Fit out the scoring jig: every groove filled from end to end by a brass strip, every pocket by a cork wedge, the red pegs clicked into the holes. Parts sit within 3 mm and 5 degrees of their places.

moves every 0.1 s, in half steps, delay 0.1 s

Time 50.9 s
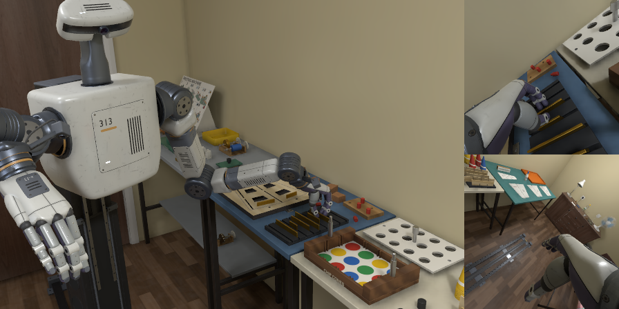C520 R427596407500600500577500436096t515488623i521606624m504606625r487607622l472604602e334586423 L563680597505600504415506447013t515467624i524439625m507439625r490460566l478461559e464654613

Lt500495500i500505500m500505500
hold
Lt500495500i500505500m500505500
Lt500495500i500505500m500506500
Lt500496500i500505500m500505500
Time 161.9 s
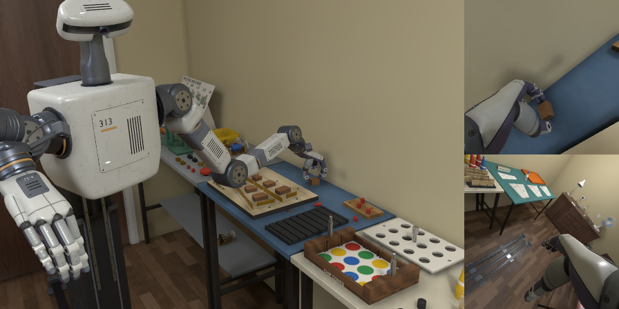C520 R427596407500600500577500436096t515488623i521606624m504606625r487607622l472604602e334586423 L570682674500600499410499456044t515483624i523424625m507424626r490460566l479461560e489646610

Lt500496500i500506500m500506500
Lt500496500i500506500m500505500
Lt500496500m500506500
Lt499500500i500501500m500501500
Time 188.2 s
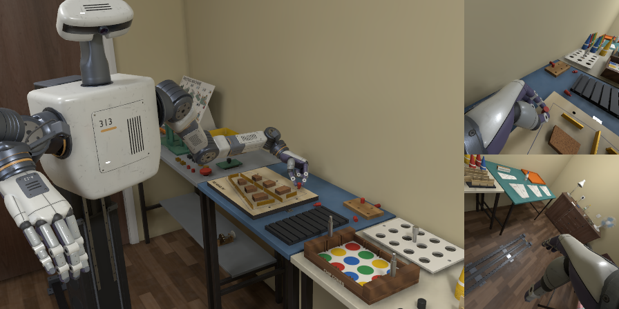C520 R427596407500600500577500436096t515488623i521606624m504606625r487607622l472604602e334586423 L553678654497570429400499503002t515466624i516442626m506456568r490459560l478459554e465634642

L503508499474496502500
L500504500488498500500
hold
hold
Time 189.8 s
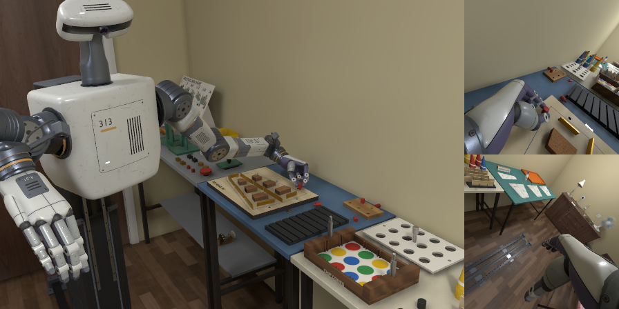C520 R427596407500600500577500436096t515488623i521606624m504606625r487607622l472604602e334586423 L554678653499555417400500501002t516466624i516442626m506456568r490459560l479459555e475632641

Lt501501500i500499500m500500501r500501501
Lt500503499i499497499m500500501l500500501
Lt500505499i500495499
Lt499507500i499491499m500500502r500500502l501500502
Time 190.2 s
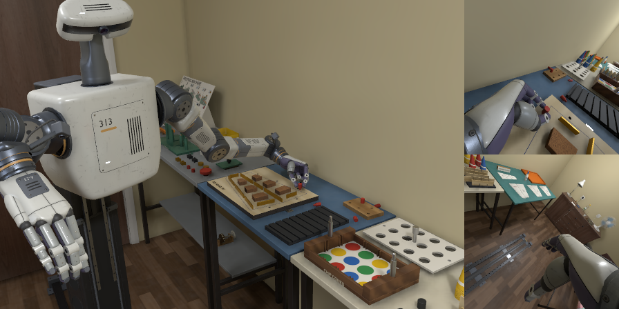C520 R427596407500600500577500436096t515488623i521606624m504606625r487607622l472604602e334586423 L554679653499556417400500501005t516468624i516441626m506456568r490459561l478460555e475632641

Lt499504500i499493499m500500502l501501503
Lt499501501i499497500m500499503r500501503
L500500500502500501500m500500502r500500502
L500498500510500499500i500501500m500500502r500500502l500500502
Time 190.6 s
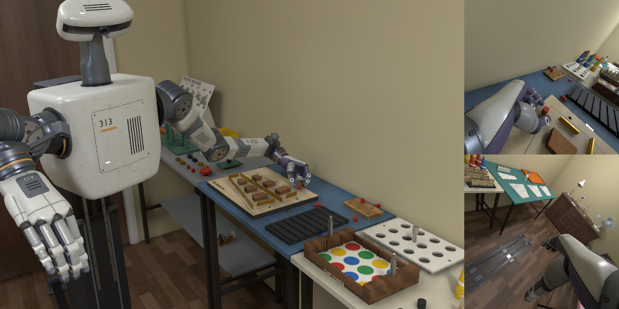C520 R427596407500600500577500436096t515488623i521606624m504606625r487607622l472604602e334586423 L554679653499556417400500501013t515473625i515433625m506456571r490460563l479461558e475632641

L499494497522500498500t500499500m500500502r500500502
L498490495538500498500m500500502r500500502
L498488492549500498500m500500502
L499486490557498497500m500500502
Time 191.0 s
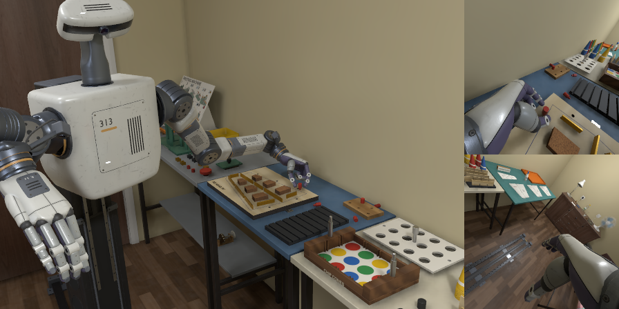C520 R427596408500600500577500436096t515488623i521606624m504606625r487607622l472604602e334586423 L554678653499572430400501502012t515472625i515434625m506456573r490460566l478461559e467635641

L500488488557498495500
L500490488557500495500
L500492488557498497500
L500494488554498498500
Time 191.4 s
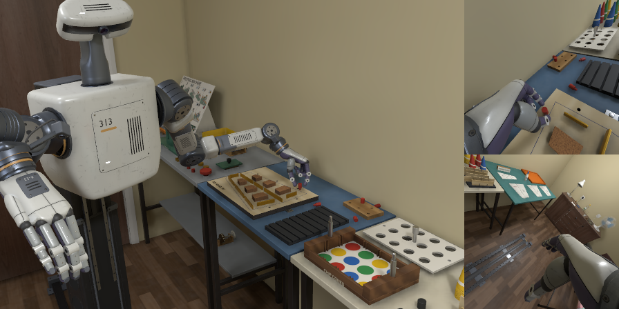C520 R427596407500600500577500436096t515488623i521606624m504606625r487607622l472604602e334586423 L554677652502594466400503501011t515472625i515434625m506456574r490460566l478461559e453636642

L500496488548498497500
L500498491536498497500
L500500496523500499500
L501500498512500500500
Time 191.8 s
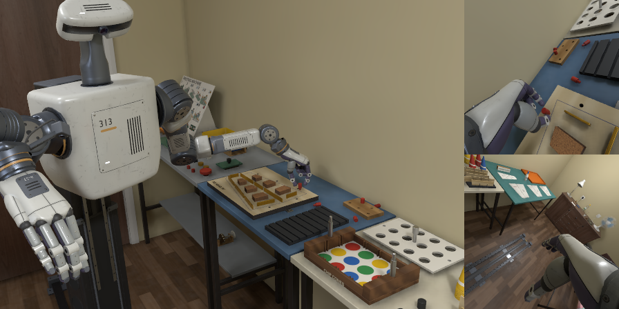C520 R427596407500600500577500436096t515488623i521606624m504606625r487607622l472604602e334586423 L554676651505600495400505501011t515472625i515434625m506456574r490460566l478461559e447635643

L500500500
hold
hold
Lt500494499i501504500
L501500503
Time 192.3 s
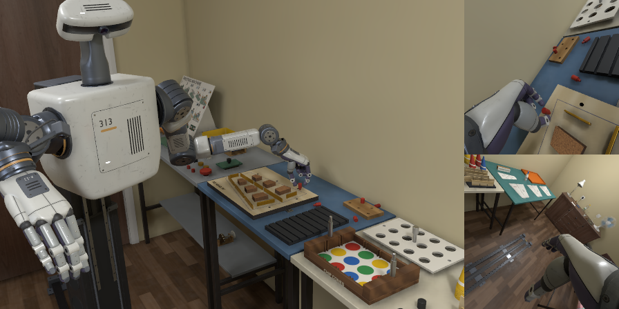C520 R427596407500600500577500436096t515488623i521606624m504606625r487607622l472604602e334586423 L554676651505600500400505501011t515472625i515434625m506456574r490460566l478461559e446636643

Lt500494500i500504500
L498500504i500504500
L491496511t500497500i500504500
L489492519t499500500i501505500
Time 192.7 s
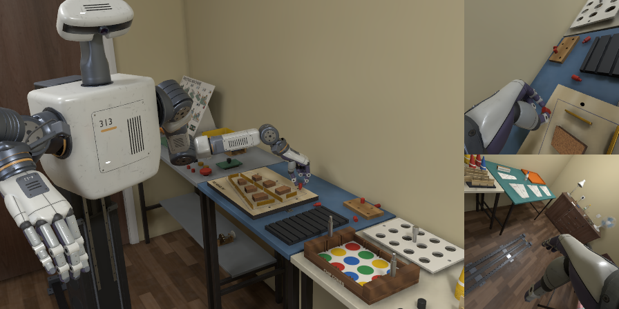C520 R427596407500600500577500436096t515488623i521606624m504606625r487607622l472604602e334586423 L554676652505600500400505501004t515466625i515438625m506456574r490460566l478461559e446635643

L492494514t500496499i500503499m500500499
Lt501493498i501505498m500500497r500500497l501500498
Li500503498
Lt501492498i501506499m500500497r500500497l501500497
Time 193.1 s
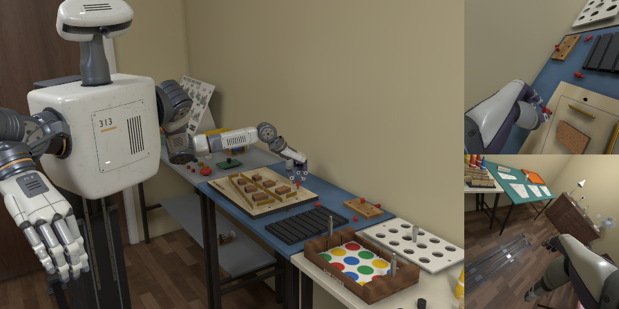C520 R427596408500600500577500436096t515488623i521606624m504606625r487607622l472604602e334586423 L552675655505600500400505501002t515466625i516440625m506456573r490460565l479461559e445634644

Lm500500497r500500497
Lm500500497r500500497l500500498
L500500500503500499500i501507498m500500497l500499498
L498504499508500498500
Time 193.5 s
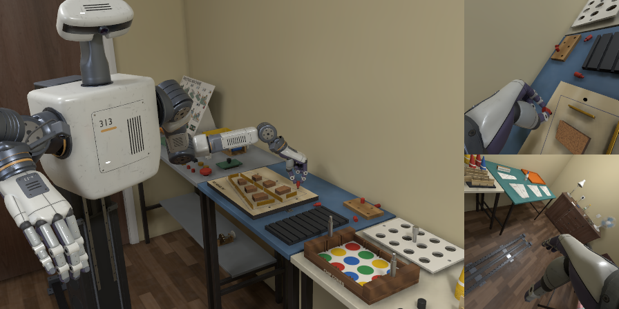C520 R427596407500600500577500436096t515488623i521606624m504606625r487607622l472604602e334586423 L552675655505600500400505501001t515465624i516440626m507456569r490460562l479461556e445634644

L496506498508500498500m500500498r500499498l500499498
L498506499
L500506500
L500506500
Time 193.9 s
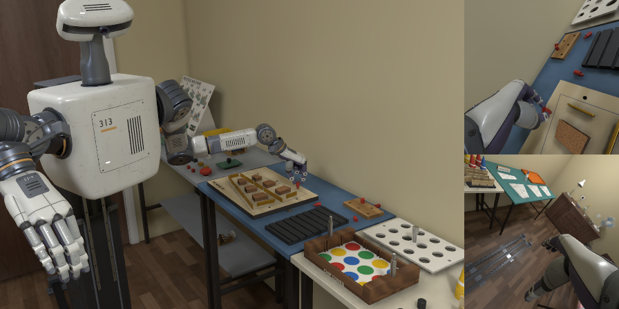C520 R427596407500600500577500436096t515488623i521606624m504606625r487607622l472604602e334586423 L552676655507600504400507501002t515465624i516440626m507456567r490459559l478460554e444635643

hold
hold
hold
L500504500t502487496i502513496r500499500
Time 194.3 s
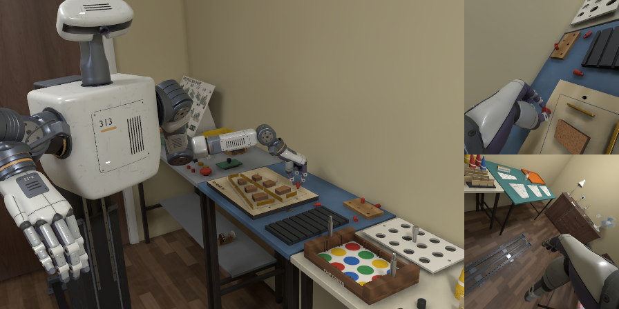C520 R427596407500600500577500436096t515488623i521606624m504606625r487607622l472604602e334586423 L552676655507600504400507501002t515465624i516440626m507456567r490459559l478460554e444635643

L497508501t503478491i504521491
L497512501t503471488i505527487m500500498r500499499l500499499
L497514501i504527487m500500497r500499498
L497516501t504473488i502528486l500499498
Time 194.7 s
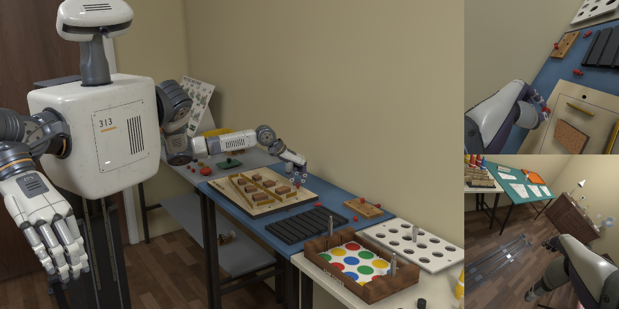C520 R427596407500600500577500436096t515488623i521606624m504606625r487607622l472604602e334586423 L552677655507600504400507501000t515463624i519441626m507456566r490458559l478460553e444635642

L496518503t506473488i504527487m500499498r499499498
L496518503
hold
L496514503501500503500
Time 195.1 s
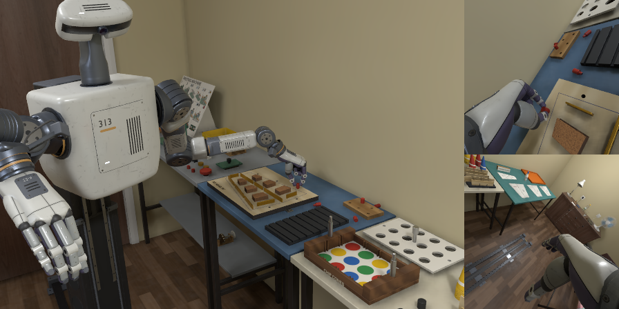C520 R426596407500600500577500436096t515488623i521606624m504606625r487607622l472604602e334586423 L551678654508600504400508502000t514463624i516441625m507455563r490457557l478459551e443636642

hold
Lt507470486i506530485m500500499
L496518503t507469485i506531484
L494522503t507468485i506532484
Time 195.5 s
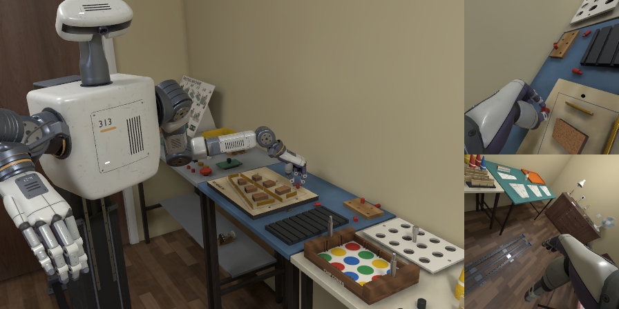C520 R426596407500600500577500436096t515488623i521606624m504606625r487607622l472604602e334586423 L551678654508600505400508502000t514463624i516441625m507455563r489457556l478459551e443636642

L494522503
L494522503
hold
hold
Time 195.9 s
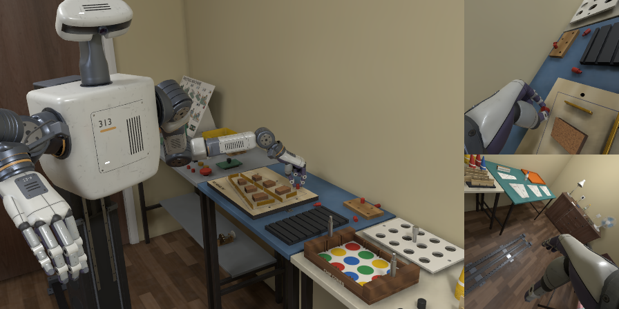C520 R426596407500600500577500436096t515488623i521606624m504606625r487607622l472604602e334586423 L551679655508600505400508502000t515462624i516440626m507455562r489457556l478459551e443636642

hold
L497516501t505476490i505526488r500499499
L497510501t504483493i503520492l500499499
L500506500t504487496i502515495
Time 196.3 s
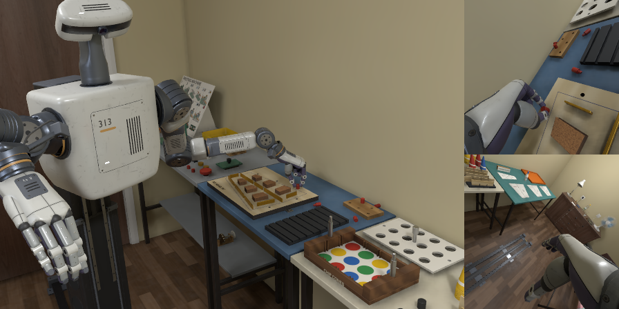C520 R426596407500600500577500436096t515488623i521606624m504606625r487607622l472604602e334586423 L551679654508600505400508502000t515462624i516440626m507455562r490457556l478459551e443636642

L500502500t504491497i502512496
L500500500t504492498i502510497
L498498499t503493498i501508497l501501500
Lt503495499i501507498m500500501r500501501l501501501
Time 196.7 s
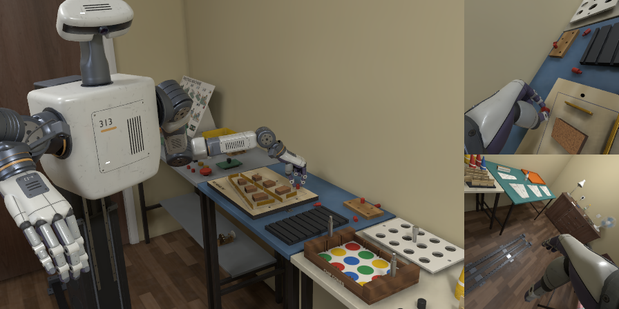C520 R427596407500600500577500436096t515488623i521606624m504606625r487607622l472604602e334586423 L551678654507600505400507502001t515464624i516440626m507455562r490456556l478458550e443636642

Lt502495499m500501502r500501502l501501502
Lt502496499i501506499m500501503r500501503
Lm500501504r500501503l501501503
Lt501497499i501505499m500500502l500501501
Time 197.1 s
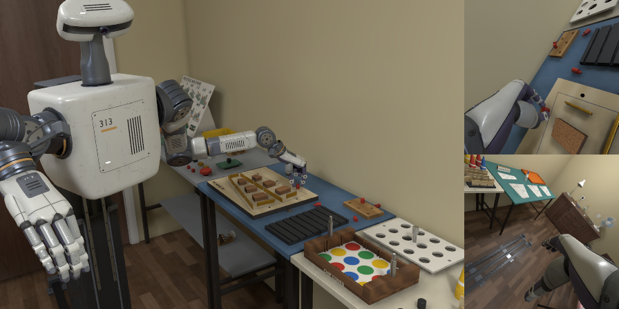C520 R427596407500600500577500436096t515488623i521606624m504606625r487607622l472604602e334586423 L551678654506600505400506502001t516464625i515439626m507456565r490458558l478459552e443636642

L500498500t500499500i500502499m500500499r500500499l500500499
Lt500501500i500499500
Lt500503500i499497500m500500498
Lt500505500i499495500
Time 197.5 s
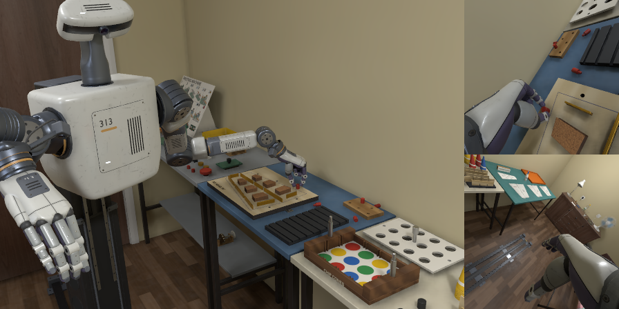C520 R427596407500600500577500436096t515488623i521606624m504606625r487607622l472604602e334586423 L551678654506600505400506502003t515465625i515438626m507456565r490458558l478459552e443636642

Lt500507500i500495499m500501503r500501503l500500502
Li500498499m500502504r500501504l500501503
Lm499500507
L503496499t500501500i500501500l501502504
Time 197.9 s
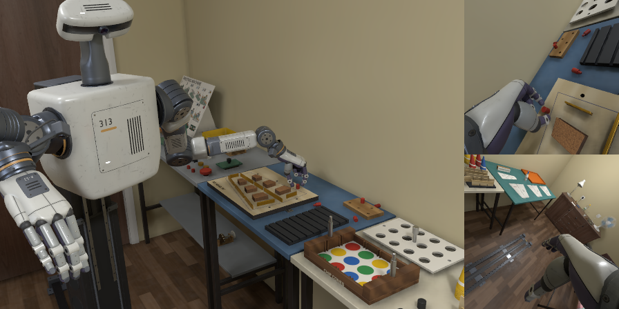C520 R427596407500600500577500436096t515488623i521606624m504606625r487607622l472604602e334586423 L551678654506600505400506502011t515472625i515433625m507458567r490459561l478460554e443636642

L510478494500494500500i500501500m500500504r500500502
L524458486500486500500m500500502r500500502l501501503
L554458464497470501500m500500502r500500502e559522480
L586470444497454501500r500500502l500500502
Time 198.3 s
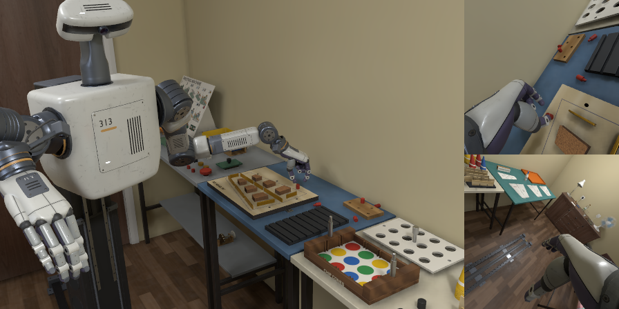C520 R427596408500600500577500436096t515488623i521606624m504606625r487607622l472604602e334586423 L553673653506600505400506497011t515472625i515434625m506457572r490459563l479461557e445636642

L604480436497444501500m500499502r500500502
L607486435498440499500
L607490434498440499500r500501501
L606494433498440499500r500501501
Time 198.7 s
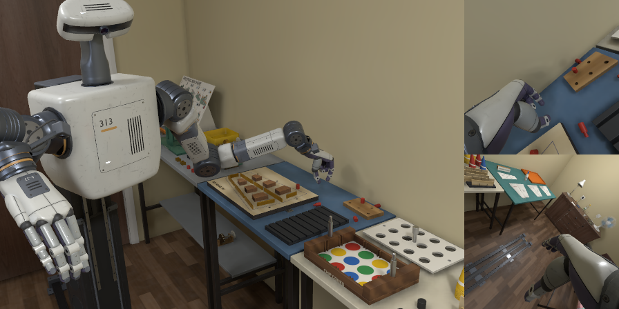C520 R427596407500600500577500436096t515488623i521606624m504606625r487607622l472604602e334586423 L576668638504600504411505454012t515472625i515434625m506456574r490459565l478461559e468643632

L602500435498442499500
L598504438499444497500
L583508450499454497500
L563514460499464497500
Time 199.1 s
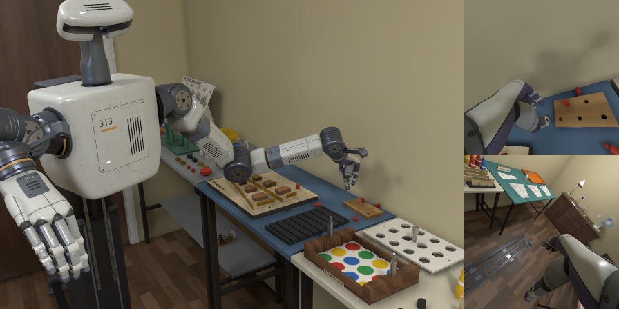C520 R427596407500600500577500436096t515488623i521606624m504606625r487607622l472604602e334586423 L597669625503600504437505422012t515472625i515434625m506456574r490460566l478461559e496641614

L537522475499478497500
L518528487501490498500
L506520497
hold
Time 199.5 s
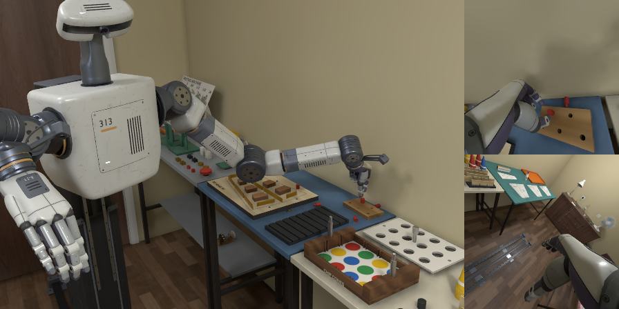C520 R427596407500600500577500436096t515488623i521606624m504606625r487607622l472604602e334586423 L604673620503600505449505414012t515472625i515434625m506456574r490460566l478461559e507636603

hold
hold
L499508502
L500516504
L500520504
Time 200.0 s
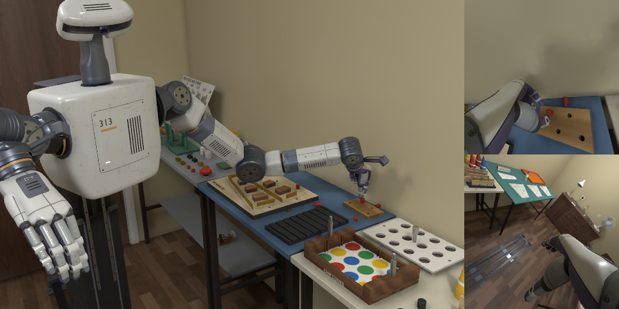C520 R427596407500600500577500436096t515488623i521606624m504606625r487607622l472604602e334586423 L604675620503600505449506414012t515472625i515434625m506456574r490460566l478461559e507636603

L501520503
L502518501
L500514500
hold
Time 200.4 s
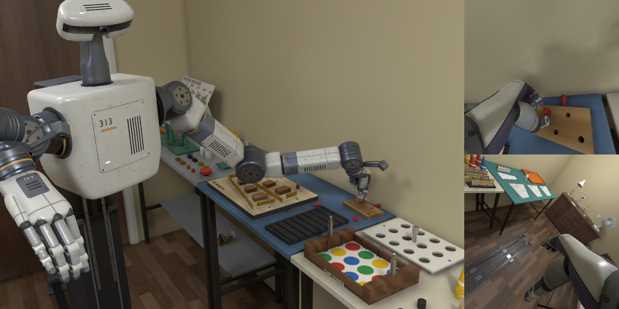C520 R427596407500600500577500436096t515488623i521606624m504606625r487607622l472604602e334586423 L604679621503600505449506414012t515472625i515434625m506456574r490460566l478461559e506637602

L500502500
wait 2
L500500500t500494500i500505500
hold
Lt500494500i500505500
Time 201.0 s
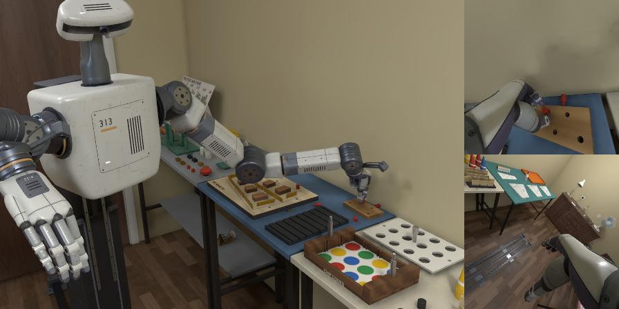C520 R427596407500600500577500436096t515488623i521606624m504606625r487607622l472604602e334586423 L604679621503600505449506414010t515471625i515435625m506456574r490460566l478461559e506637602

Lt500494500i501505500
Lt500495500i501505500
Lt500498499i500502499
Lt500494498i500506498m500500498r500500498l501499499
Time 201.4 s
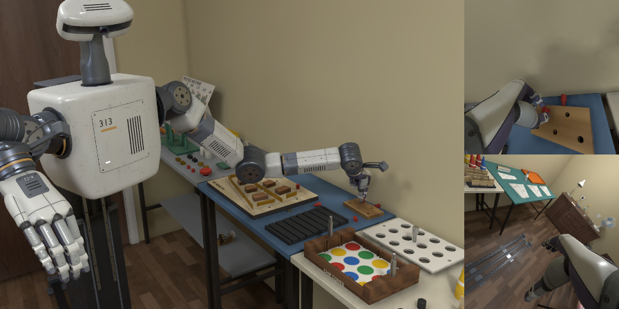C520 R427596407500600500577500436096t515488623i521606624m504606625r487607622l472604602e334586423 L604679621503600505449506414002t515466625i516440626m506456574r490460566l478461559e506637602

Lt500494497m500500497r500500497l501500497
Lt501492498
Li501506498m500500497r500500497l500500497
L500496500m500500497r500500497
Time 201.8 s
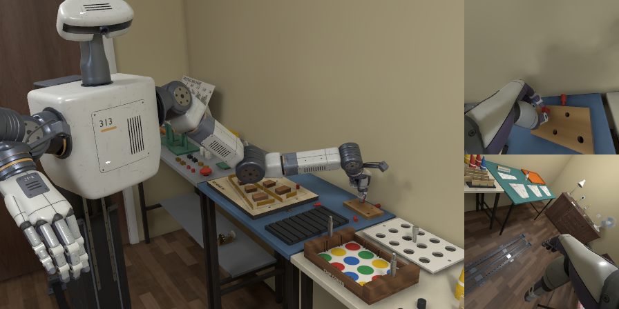C520 R427596407500600500577500436096t515488623i521606624m504606625r487607622l472604602e334586423 L604679621503600505449506414002t515465624i516440626m506456572r490460563l479461557e506637602

L499472502m500500497l500499498
L492450502
L454446509m500500497r500499498l500499498
L411458517e430538548
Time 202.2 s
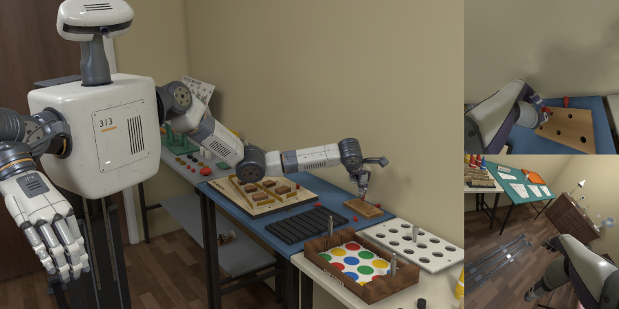C520 R427596407500600500577500436096t515488623i521606624m504606625r487607622l472604602e334586423 L604676621503600505449506414002t515465625i516440625m507456569r490460561l479460555e506637603

L385472521
L380484523
L377494524499500502500
L380500523
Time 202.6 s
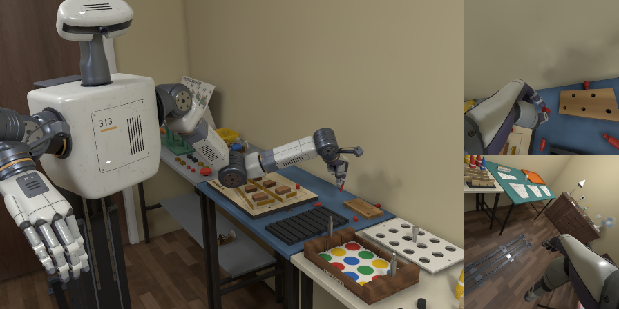C520 R427596408500600500577500436096t515488623i521606624m504606625r487607622l472604602e334586423 L586667625504600505449506414002t515465625i516440625m507456566r490459559l478460553e489646613

L383506522e394526526
L388512520e394518522
L405520518
L430526514
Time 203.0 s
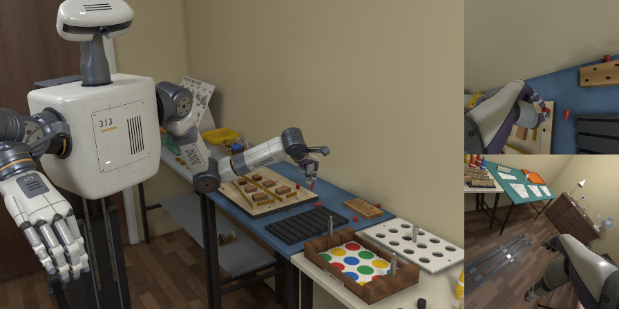C520 R427596407500600500577500436096t515488623i521606624m504606625r487607622l472604602e334586423 L558668630503600505449506414002t515465625i516440625m507456566r490459559l478460553e466651619

L462532506
L487532502
L498522499
L500508500
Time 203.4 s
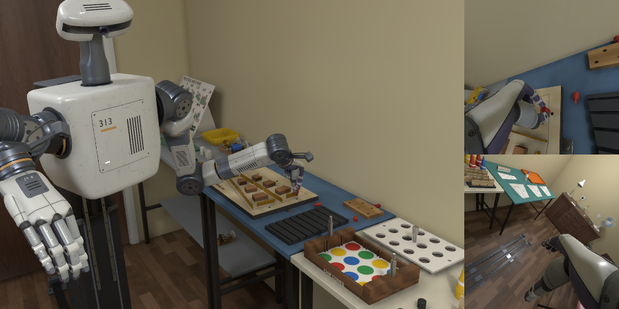C520 R427596407500600500577500436096t515488623i521606624m504606625r487607622l472604602e334586423 L548674632503600505449505414002t515465625i516440625m507456566r490459559l478460553e455653618

hold
hold
L500504500
L500508500502500501500
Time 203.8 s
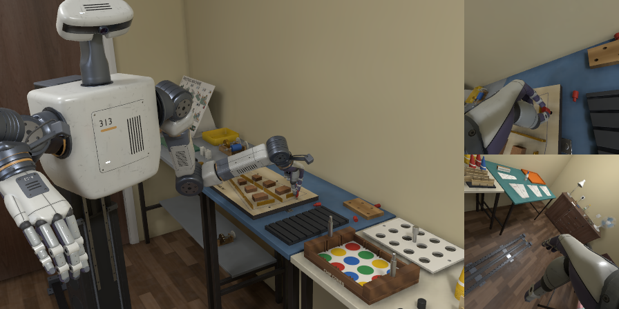C520 R427596407500600500577500436096t515488623i521606624m504606625r487607622l472604602e334586423 L548675632503600505449505414002t515465625i516440625m507456566r490459559l478460553e454653618

L500508500
L500506500
L500506500
hold
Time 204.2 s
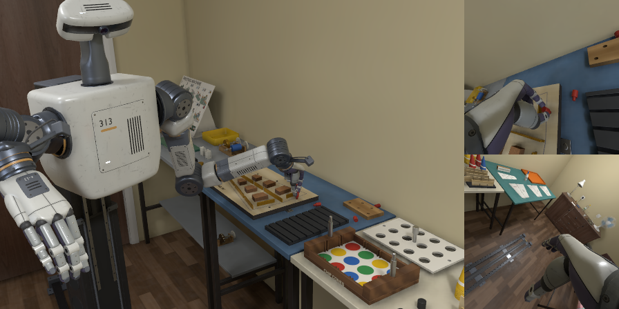C520 R427596407500600500577500436096t515488623i521606624m504606625r487607622l472604602e334586423 L548676632502600505449506414002t515465625i516440625m507456566r490459559l478460553e454653618

L500502500
L500502500
hold
hold
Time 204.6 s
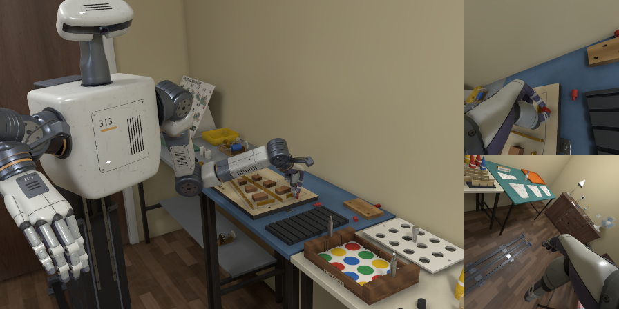C520 R427596407500600500577500436096t515488623i521606624m504606625r487607622l472604602e334586423 L548677632502600505449506414002t515465625i516440625m507456566r490459559l478460553e454653618

hold
L500504500t501490497i501509498r500499500
L500506500t502480492i503519493
L498510499t504469486i506530486
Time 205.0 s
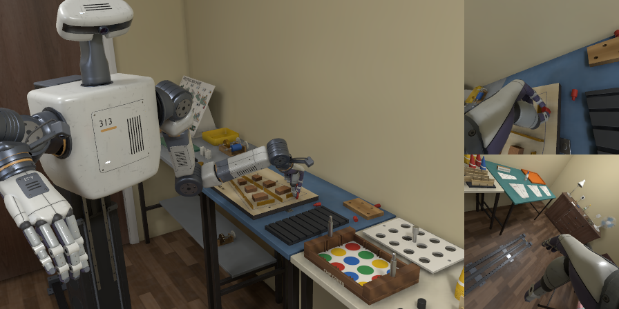C520 R427596407500600500577500436096t515488623i521606624m504606625r487607622l472604602e334586423 L548677632503600505449506414001t515464625i516440626m507456566r490459559l478460553e454653617

L498516499t505466483i507534482m500500498r500499498l500499499
L497520501l500499498
L497520501t504468484m500499498
L496518500m500499498r499499498
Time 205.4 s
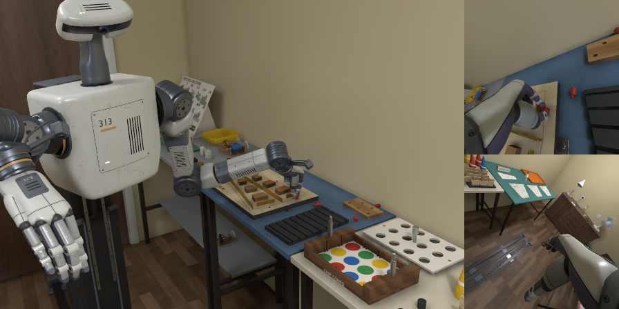C520 R426596407500600500577500436096t515488623i521606624m504606625r487607622l472604602e334586423 L547679632503600506449506414000t516462624i516440626m507456565r490458557l478459552e453654617

L496522500
L497522501
hold
hold
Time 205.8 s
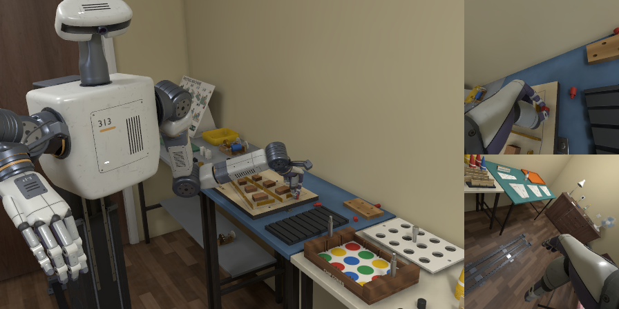C520 R426596407500600500577500436096t515488623i521606624m504606625r487607622l472604602e334586423 L547679632504600506449507414000t516462624i516440626m507455563r490457556l478459551e452654617

L497516501t502475488i505528487l500499499
L500510500t501482493i503521492m500500499
L500506500t501487495i503516494
L500502500t500489497i502513496e501496507
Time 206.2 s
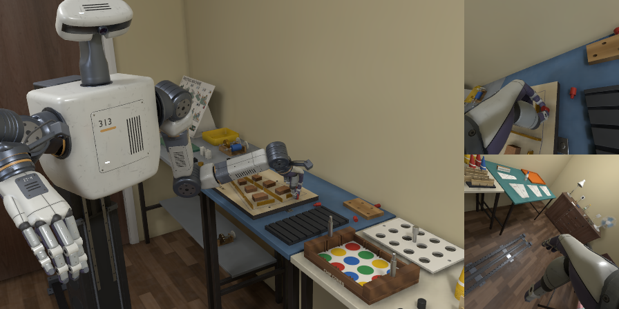C520 R426596407500600500577500436096t515488623i521606624m504606625r487607622l472604602e334586423 L547679632503600506449507414000t516463624i515440626m507455563r489457556l478458551e453654617

L498498499t501492498i502510497
L498496499t500493498i501509497m500500501
Lt500494498i501508498r500500501l501501501
L500496500t500495498i501507498m500501502r500501502l501501502
